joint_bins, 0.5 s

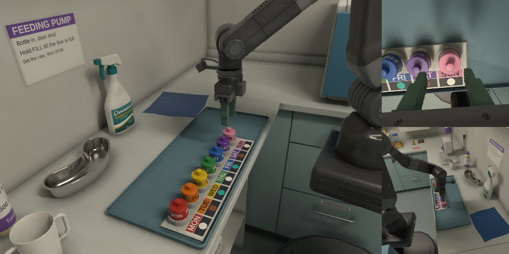R joints -34 24 103 0 53 26, 415 163 982, 0 0 -100, 15 -99 0, 50. Torso joints 471. Camera 72 831 1371, 51 -71 -49, -83 -56 -5

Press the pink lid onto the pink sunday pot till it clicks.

108 111 100 128 173 148 185 128
